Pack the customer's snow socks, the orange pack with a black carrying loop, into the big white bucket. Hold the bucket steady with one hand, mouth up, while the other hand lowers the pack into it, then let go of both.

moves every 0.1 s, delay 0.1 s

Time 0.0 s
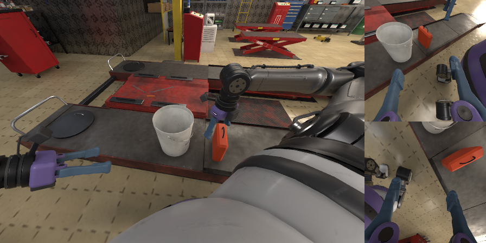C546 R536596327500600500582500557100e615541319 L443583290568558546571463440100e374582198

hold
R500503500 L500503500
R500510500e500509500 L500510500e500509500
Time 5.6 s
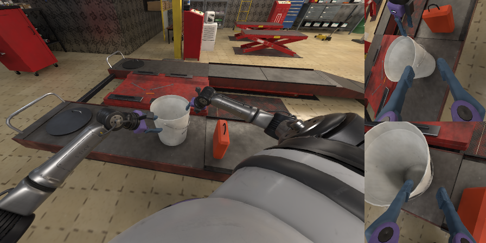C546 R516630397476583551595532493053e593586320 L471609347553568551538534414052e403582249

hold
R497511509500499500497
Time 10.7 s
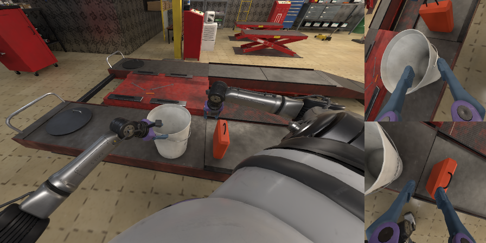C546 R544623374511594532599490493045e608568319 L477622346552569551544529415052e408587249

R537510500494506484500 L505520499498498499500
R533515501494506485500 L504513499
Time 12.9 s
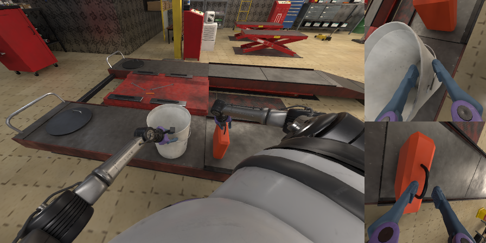C546 R572652378544588516589458484025e604577318 L489644355553570549545526414032e430590256

hold
hold
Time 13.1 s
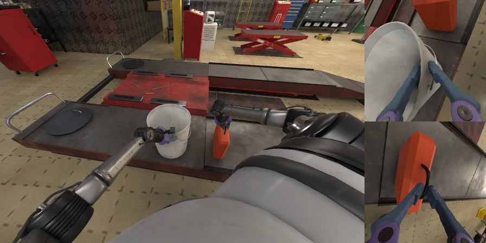C546 R572652378544588515589458484007e603577318 L489644355553570549545526414004e430590256

hold
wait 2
R501488500
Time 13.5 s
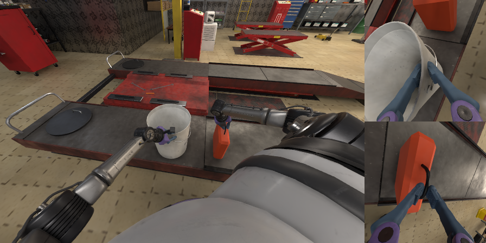C546 R572652378544588515589458484007e603577318 L489644355553570548545526414004e430590256

R501476500
R500469502
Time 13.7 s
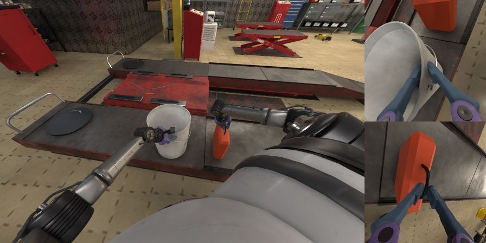C546 R572651377544589515589458484007e604576318 L489644355553570548545525414004e430590255

R498469501
R498480500
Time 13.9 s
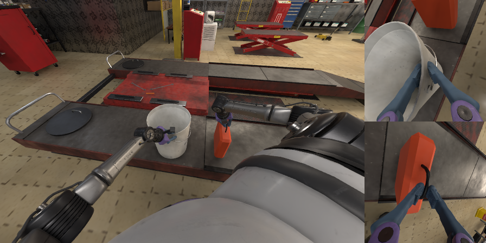C546 R572645378544588515589458484007e606573319 L489644355553570548545525414004e430590256

R499491500
hold
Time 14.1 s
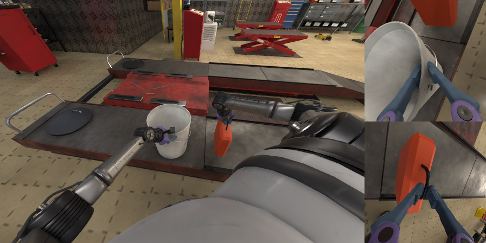C546 R572641378544589515589458484007e606571319 L489644355553570548545526414004e430590256

hold
hold
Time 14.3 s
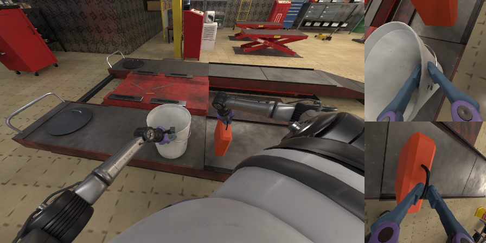C546 R572641378544589515589458484007e606571319 L489644355553570548545525414004e430590255

hold
R499482500501499500500
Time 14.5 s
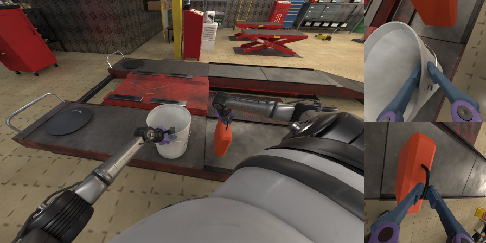C546 R572641378544588515589458484007e606571319 L489644355553570548545525414004e430590256

R498467501501496500500e508479503
R496456502501490500500e511471503
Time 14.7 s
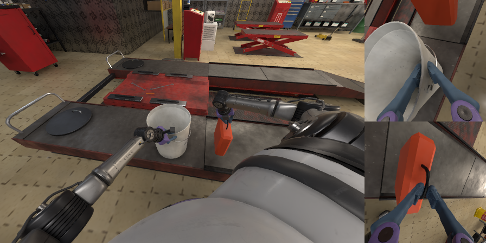C546 R572637378544588516590458485007e607570319 L489644355553570548545525414004e430590255

R493452503500484500500e511469502
R489450505500482500500e509470502
